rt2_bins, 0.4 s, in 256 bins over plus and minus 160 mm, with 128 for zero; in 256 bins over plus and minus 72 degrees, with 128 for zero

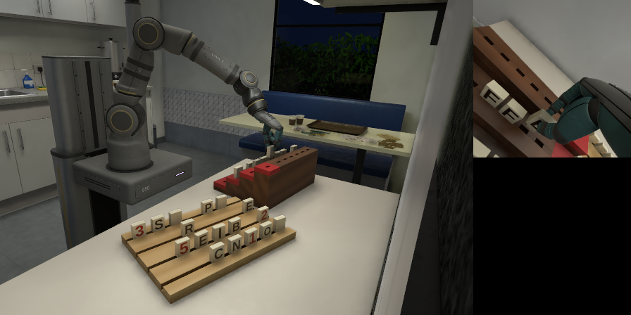R 468 215 1001, 1 0 -100, 99 -16 1, 3, tips 13 28 104, 13 49 105, 5 38 53. Base. Camera 842 -627 1274, -48 81 -32, 85 52 4

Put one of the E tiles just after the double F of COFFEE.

0 128 128 118 129 128 128 255 128 128 128 128 128 128 128 128 128 128 128 128
